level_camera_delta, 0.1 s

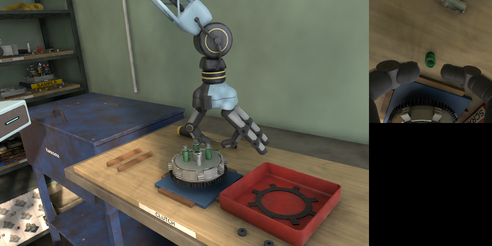R 65 315 713, 0 100 -1, 93 0 -37, 25, tips 0 -26 158, 30 125 157, 0 23 160, -30 125 157. Camera 371, -2 32 95, 100 7 0

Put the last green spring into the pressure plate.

R500517500500500500501t500500500i500500500m500500500r500500500
